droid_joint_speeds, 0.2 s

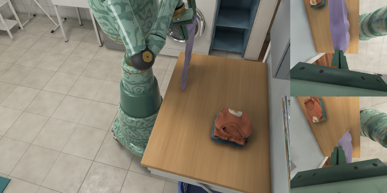R joints 28 29 -56 140 141 156 96, 289 -113 1167, 29 4 -96, -96 2 -29, 3. L joints 67 41 -93 140 80 -104 20, 294 105 1170, 27 -14 -95, -89 35 -30, 2. Torso joints 594. Base. Camera 405 -1047 1790, -23 64 -73, 96 27 -6

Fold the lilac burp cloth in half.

[-0.23, -0.12, 0.30, -0.27, 0.14, -0.32, -0.13, 0.95, -0.08, 0.04, 0.08, -0.30, -0.05, 0.29, -0.46, 0.98, 0.000, 0.000, 0.000, 0.00]
